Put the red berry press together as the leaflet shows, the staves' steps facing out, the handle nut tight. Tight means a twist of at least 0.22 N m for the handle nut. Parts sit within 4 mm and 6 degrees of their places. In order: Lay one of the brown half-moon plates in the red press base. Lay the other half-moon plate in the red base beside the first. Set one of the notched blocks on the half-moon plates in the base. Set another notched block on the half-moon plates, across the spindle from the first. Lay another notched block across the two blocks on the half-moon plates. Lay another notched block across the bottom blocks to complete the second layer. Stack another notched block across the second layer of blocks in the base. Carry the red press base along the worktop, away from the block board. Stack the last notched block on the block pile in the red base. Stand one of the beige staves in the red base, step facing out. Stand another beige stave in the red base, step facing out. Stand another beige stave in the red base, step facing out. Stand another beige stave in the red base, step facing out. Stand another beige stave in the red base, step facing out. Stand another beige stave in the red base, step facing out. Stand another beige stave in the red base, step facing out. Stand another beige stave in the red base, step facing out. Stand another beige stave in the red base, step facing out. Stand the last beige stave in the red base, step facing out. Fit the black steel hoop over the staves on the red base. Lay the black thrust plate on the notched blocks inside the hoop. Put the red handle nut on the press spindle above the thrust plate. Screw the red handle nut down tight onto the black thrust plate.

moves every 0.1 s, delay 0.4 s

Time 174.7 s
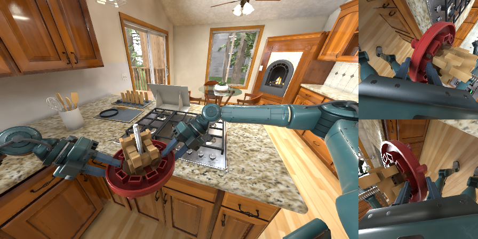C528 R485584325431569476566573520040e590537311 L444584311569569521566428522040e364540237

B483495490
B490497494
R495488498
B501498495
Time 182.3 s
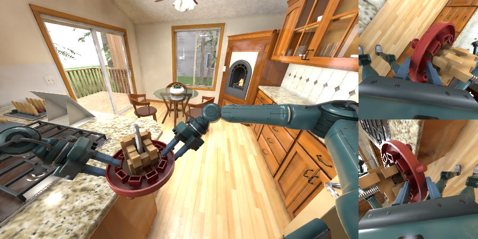C529 R485584325431569476566573520040e593537308 L444584311569569521566428522040e366540236

B520490497
B524488497
B528486497
B531484496
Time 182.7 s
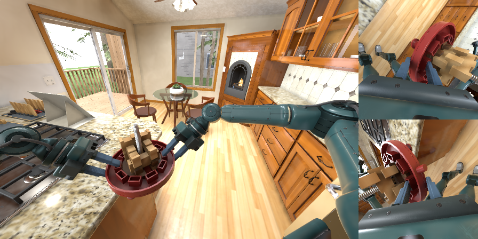C528 R485584325431569476566573521040e592537308 L444584311569569521566428522040e366540235

B535481495
B539479495
B543478495
B547476494
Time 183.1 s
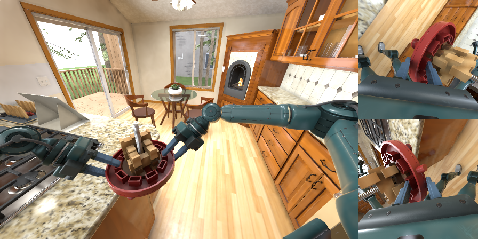C528 R485584325431569476566573520040e592537307 L444584311569569521566428522040e366540234

B550474493
B552473493
B555471493
B558470493
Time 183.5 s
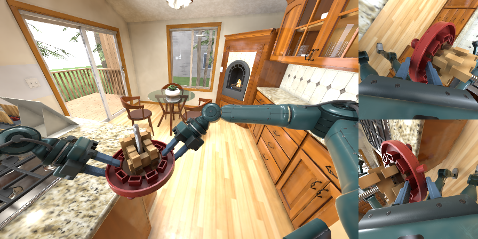C528 R485584325431569476566573521040e592537306 L444584311569569521566428522040e366540233

B560469492
B562468492
B563467492
B564466492
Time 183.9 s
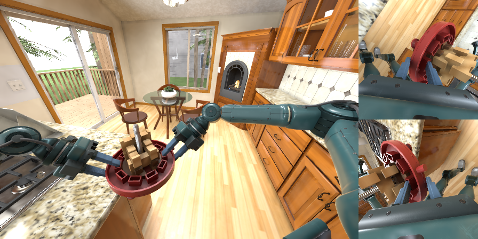C528 R485584325431569476566573520040e593537308 L444584311569569521566428522040e366540236

B566465491
B567465491
B568465491
B567465491
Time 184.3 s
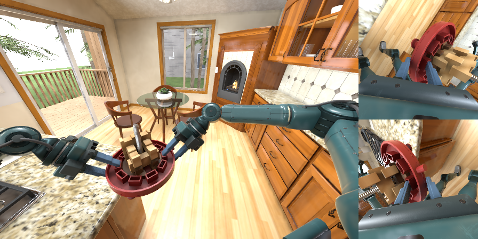C528 R485584325431569476566573520040e592537305 L444584311569569521566428522040e366540232

B568464491
B567465492
B567465492
B567465491
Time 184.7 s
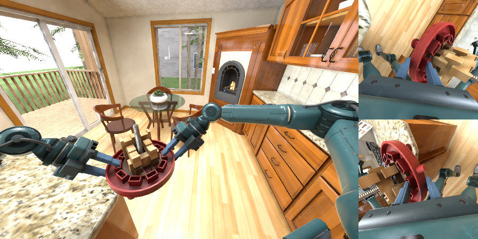C529 R485584325431569476566573520040e592536304 L444584311569569521566428522040e366540231

B565466491
B564467492
B562468492
B560469492
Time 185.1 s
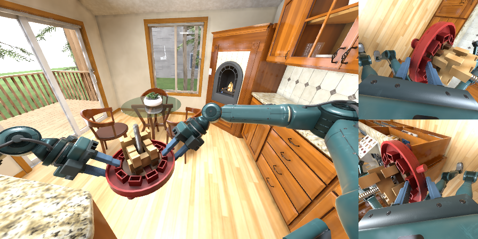C529 R485584325431569476566573520040e592537305 L444584311569569521566428522040e366540231

B557470492
B554471493
B552473493
B549475494
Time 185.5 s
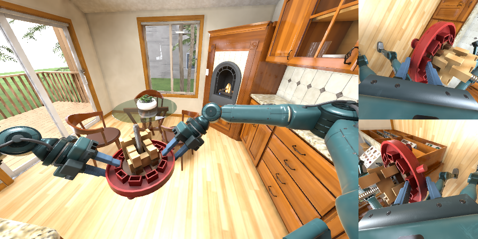C529 R485584325431569476566573520040e592537305 L444584311569569521566428522040e366540232

B546476494
B542478495
B538480495
B535482496
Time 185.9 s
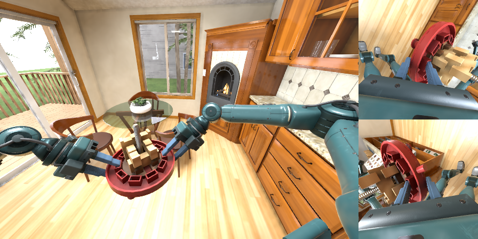C529 R485584325431569476566573520040e592536305 L444584311569569521566428522040e366540232

B531484496
B527486496
B523488497
B518491498
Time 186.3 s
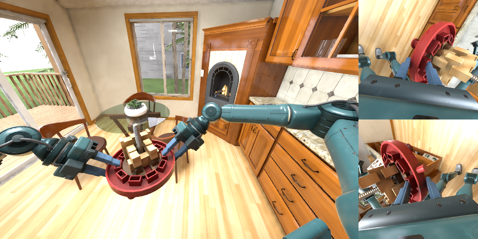C529 R485584325431569476566573520040e593537308 L444584311569569521566428522040e366540236

B514493498
B510495498
hold
B502499502
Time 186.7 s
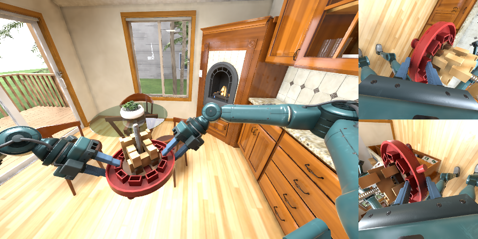C529 R485584325431569476566573520040e592536307 L444584311569569521566428522040e366540234

B504498507
B508497514
B512495521
B517494528
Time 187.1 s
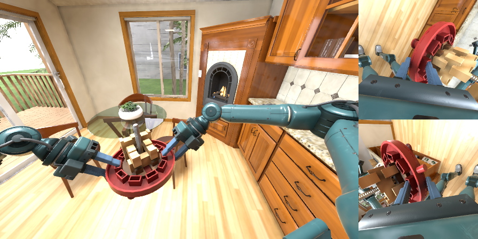C529 R485584325431569476566573520040e592537308 L444584311569569521566428522040e366540236

B521492535
B525491542
B528490549
B532489554
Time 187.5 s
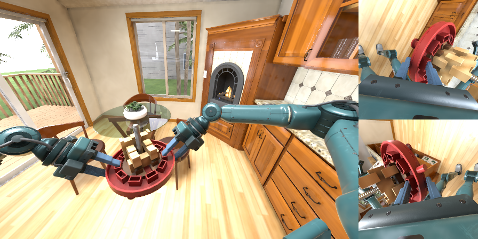C528 R485584325431569476566573520040e593537308 L444584311569569521566428522040e366540236

B535488559
B538487565
B540487569
B543486574
